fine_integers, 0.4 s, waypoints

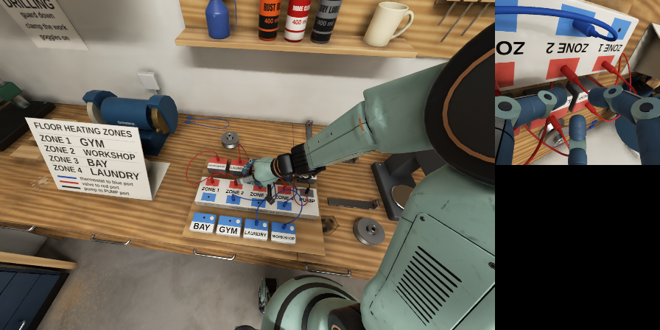R 361 268 138, 15 66 -74, 21 71 68, 24, tips 0 -20 146, 17 10 147, -18 10 147. Base. Camera 41 219 675, 57 7 -82, 13 -99 0
36122,26777,13762,3881,28448,11155,2446,0,-2016,14636,1726,1045,14656,-1756,1030,14696,0,0,0

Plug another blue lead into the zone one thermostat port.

38186,23655,17610,6738,27908,9572,2431,0,-1999,14631,1700,1020,14643,-1734,1005,14685,0,-11,0
